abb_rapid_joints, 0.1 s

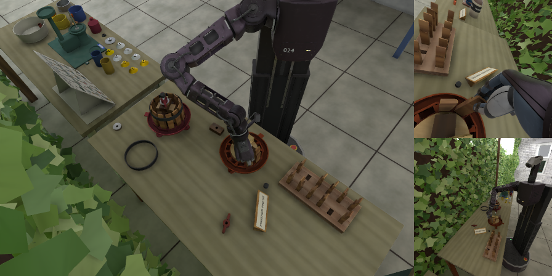R joints 53 60 -88 119 40 -50 57, 399 -153 158, -20 9 -98, 94 31 -16, 4, tips 13 31 105, 21 46 106, 6 47 105, -8 36 47, -18 35 43. Torso joints 808. Base. Camera 916 -205 1082, -54 -10 -83, -9 99 -7
MoveAbsJ [53.3,60.4,-87.7,119.4,40.1,-50.4,57.4], vmax, fine, tool0;
g_MoveTo 3.5;
Set_thumb [13.3,30.8,104.9];
Set_index [20.7,46.4,105.9];
Set_middle [6.1,47.5,105.0];
Set_ring [-8.3,36.4,46.7];
Set_little [-18.4,35.1,42.7];
Set_torso [807.9];
Set_base [0.0,0.0,0.0];

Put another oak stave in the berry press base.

MoveAbsJ [51.0,60.6,-87.4,121.5,33.6,-51.1,60.3], vmax, fine, tool0;
g_MoveTo 0.0;
Set_thumb [16.3,46.8,99.3];
Set_index [18.2,37.5,101.9];
Set_middle [4.9,41.2,101.7];
Set_ring [-8.4,36.6,46.4];
Set_little [-18.1,35.1,42.7];
Set_base [-0.1,0.0,0.0];
